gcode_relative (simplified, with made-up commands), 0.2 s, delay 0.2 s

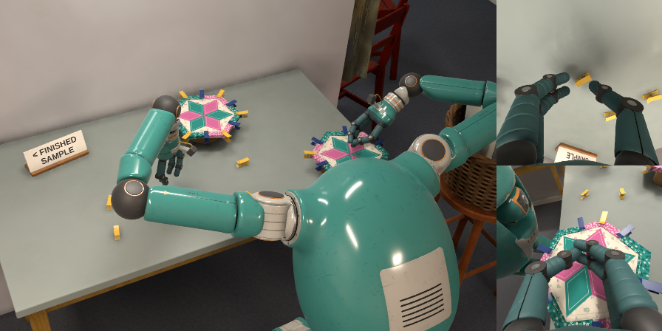R 339 -182 921, -9 81 -58, 99 0 -15, 0, tips 0 -5 141, 12 0 145, -12 1 145. L 459 349 882, 0 0 -100, -65 76 -1, 28, tips 0 23 146, 12 -22 147, -12 -22 147. Base. Camera -855 835 2182, 65 -36 -67, -45 -89 5

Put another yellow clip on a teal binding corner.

T1 M100 (thumb) 0.0 1.9 -1.5
T1 M100 (index) 0.0 -1.2 -1.2
T1 M100 (middle) 0.0 -1.8 -1.1
T2 G91 G1 X15.0 Y47.9 Z-7.2 A-0.1 B0.0 C-10.9 S28.1
